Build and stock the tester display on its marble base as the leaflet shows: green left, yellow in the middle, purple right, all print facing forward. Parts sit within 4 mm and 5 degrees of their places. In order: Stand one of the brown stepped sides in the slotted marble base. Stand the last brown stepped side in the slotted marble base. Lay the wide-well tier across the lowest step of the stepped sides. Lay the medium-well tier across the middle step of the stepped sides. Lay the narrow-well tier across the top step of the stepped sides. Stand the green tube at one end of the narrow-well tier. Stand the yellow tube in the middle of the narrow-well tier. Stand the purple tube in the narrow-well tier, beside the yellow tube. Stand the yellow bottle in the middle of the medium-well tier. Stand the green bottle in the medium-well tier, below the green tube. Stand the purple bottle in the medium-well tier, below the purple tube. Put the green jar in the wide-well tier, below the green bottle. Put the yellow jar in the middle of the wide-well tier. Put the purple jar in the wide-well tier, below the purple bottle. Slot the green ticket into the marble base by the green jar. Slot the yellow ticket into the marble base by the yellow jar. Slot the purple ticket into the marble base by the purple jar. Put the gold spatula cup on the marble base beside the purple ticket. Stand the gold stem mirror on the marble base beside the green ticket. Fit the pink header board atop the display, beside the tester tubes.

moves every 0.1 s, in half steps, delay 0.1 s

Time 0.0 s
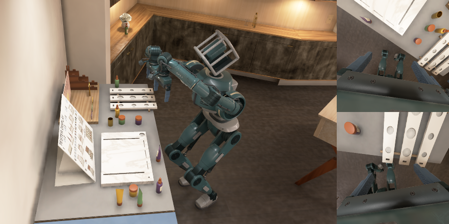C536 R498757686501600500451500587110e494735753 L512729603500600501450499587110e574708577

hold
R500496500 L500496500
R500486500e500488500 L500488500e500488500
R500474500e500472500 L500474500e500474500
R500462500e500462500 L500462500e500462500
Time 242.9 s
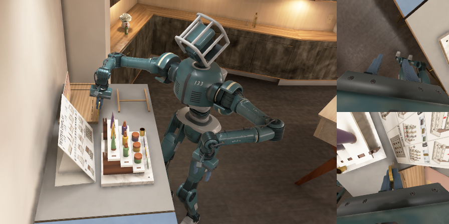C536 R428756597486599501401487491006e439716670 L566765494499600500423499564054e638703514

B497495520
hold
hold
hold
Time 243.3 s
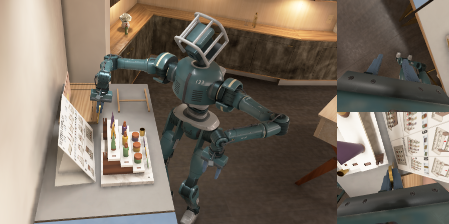C536 R429756590486599499402486484006e435716664 L574765497499600500419499559054e645703522

hold
hold
R518478504
R539454510
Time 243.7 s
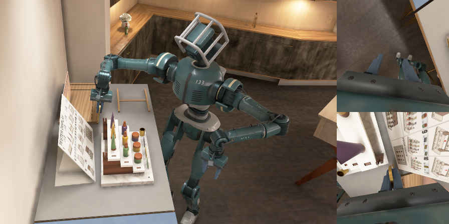C536 R429756590486599499402486484006e435716664 L574765497500600500419499559054e645703522

R561440510
R580438502e495474478
R588442483e497456459 Le500498500
R589450464e500438442
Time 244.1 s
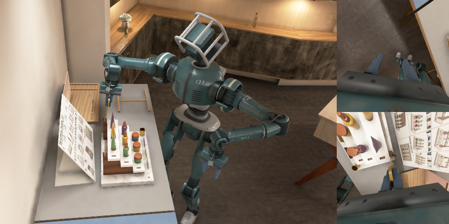C536 R443743591486599498402486485006e435713662 L574765497500600500419499559054e645703522

R584458444e505432426
R580462433e514426417
R571472424e522436410
R569484418e526458406
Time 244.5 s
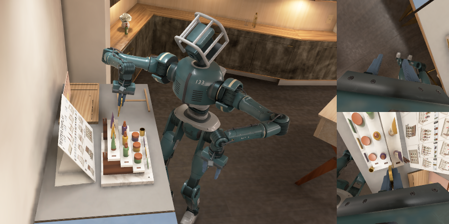C536 R461734578486599499402486485006e436699647 L574765497499600500419499559054e645702522

R567498415e531480401
R563512412499500498500e534492404
R560526414e540500406
R558534415500498500500
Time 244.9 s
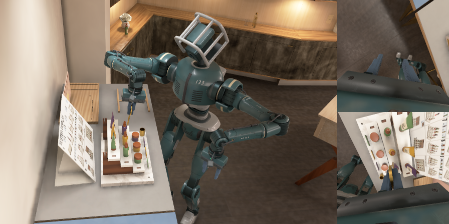C536 R474735560486599499402486485006e443693626 L574765497500600500419500559054e645703522

R555546418500498500500
R552556422
R550562426
R549564428
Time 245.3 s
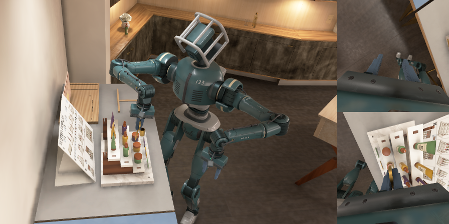C536 R486745542486599500402486484006e453696608 L574765497500600500419499559054e645702522

R552566429
R552568431e561530442
R553568433
R552568438
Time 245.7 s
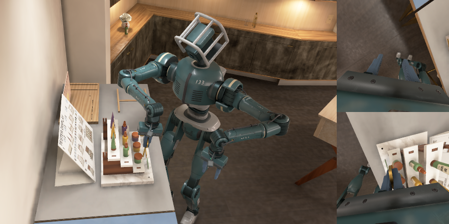C536 R497759527485599500402486484006e465703594 L574765497500600500419500559054e645702522

R543570452499500498500
R526570467
R512564483
R502550495
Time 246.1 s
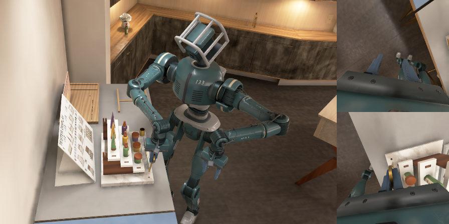C536 R505774518486599500402486484006e478711585 L574765497500600500419499559054e645702522

R500528500
R500510500
hold
hold
R497500499
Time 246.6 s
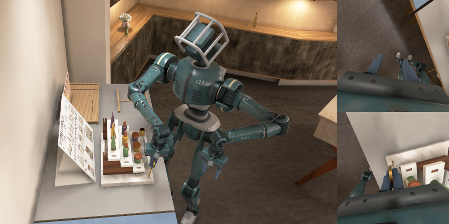C536 R505779518486599499402486484006e479715585 L574765497499600500419499559054e645702522

R496502497498500501500
R497508499
R500514500
R503512501
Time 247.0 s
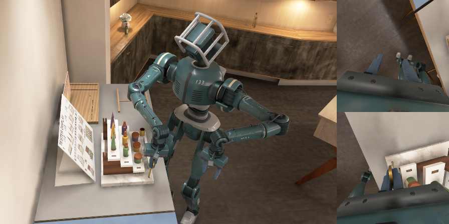C536 R505780518486599498402486484006e479716585 L574765497499600500419499559054e645702522

R504506500
R503506501500498496500
R500506500502498490500
R493502499502500486500
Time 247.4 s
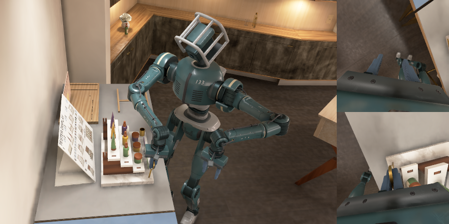C536 R505782518488599499402488483006e479717585 L574765497499600500419499559054e645703522

R490502498501500484500
R490504498503500487500
R493502499503500492500
hold
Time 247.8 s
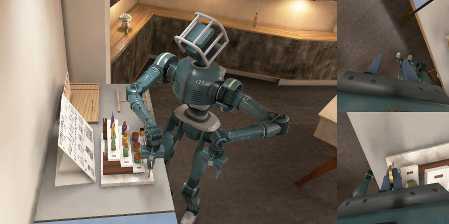C536 R503782518497600500401497483006e477719586 L574765497499600500419499559054e645703522

R497500499
hold
hold
R500506500
R498512501
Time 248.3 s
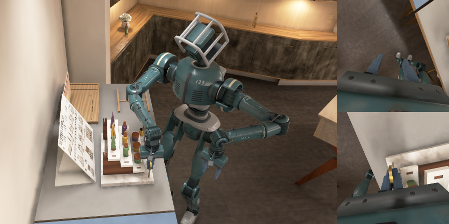C536 R503783518498600500401498483006e476719586 L574765497499600500419499559054e645702522

R498516501
R498514501
R500508500
R500504500500500500514
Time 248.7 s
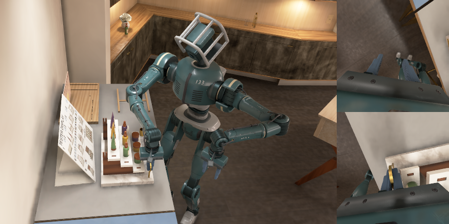C536 R503785518498600500401498483006e477721587 L574765497499600500419499559054e645702522

hold
hold
hold
hold
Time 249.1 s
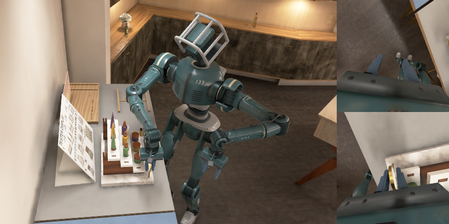C536 R503786518498600500401498483020e477721587 L574765497499600500419499559054e645703522

hold
hold
hold
R500470500
